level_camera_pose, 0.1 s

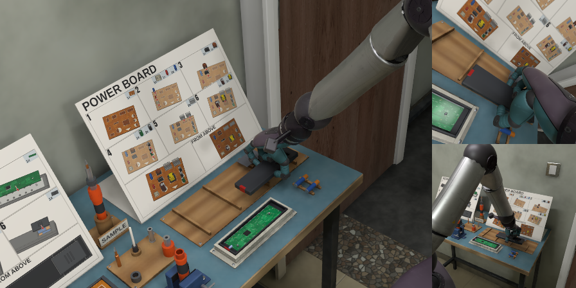R 39 855 1003, -1 100 -1, -72 0 70, 27, tips 16 18 107, 16 77 107, 6 45 63, -10 42 56, -22 42 51. Camera 903, -6 60 80, 100 9 0
R510714501499600499428500570027t500500500i500500500m500500500r500500500l500500500

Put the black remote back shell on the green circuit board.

R505714487499600499428500570012t501507498i501493498r500500501
